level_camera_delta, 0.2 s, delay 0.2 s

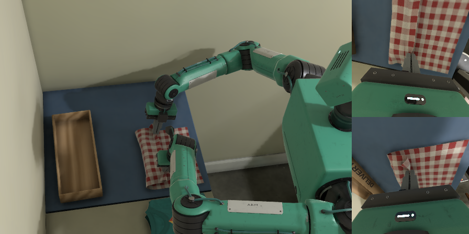R 6 1487 1170, -16 97 -20, 96 20 17, 2. L 47 1490 999, -22 95 22, 97 19 17, 2. Base. Camera 1554, 4 77 64, 100 -6 0

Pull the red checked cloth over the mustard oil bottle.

R506503503500500498512 L507503498503500499512 B500500500
